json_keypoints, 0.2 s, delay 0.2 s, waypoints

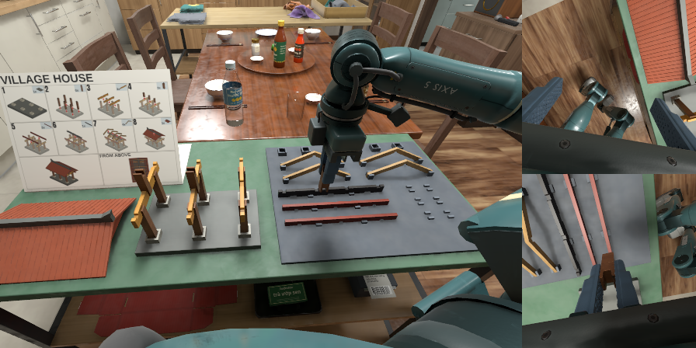R 363 -302 175, 0 0 -100, -93 37 0, 15. L 410 312 279, 1 1 -100, 58 -82 0, 110. Base. Head -26 43. Camera 104 -36 498, 66 -32 -68, -44 -90 0
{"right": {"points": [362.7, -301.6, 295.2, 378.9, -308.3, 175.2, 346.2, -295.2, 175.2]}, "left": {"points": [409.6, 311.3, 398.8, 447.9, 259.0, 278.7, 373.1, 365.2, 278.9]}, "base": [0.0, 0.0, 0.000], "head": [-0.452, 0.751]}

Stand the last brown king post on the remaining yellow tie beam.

{"right": {"points": [415.5, -222.1, 303.2, 425.2, -226.0, 183.3, 406.4, -218.5, 183.2]}, "left": {"points": [409.4, 311.8, 398.4, 447.7, 259.3, 278.4, 372.8, 365.6, 278.4]}, "base": [-0.2, -0.3, 0.000], "head": [-0.440, 0.751]}
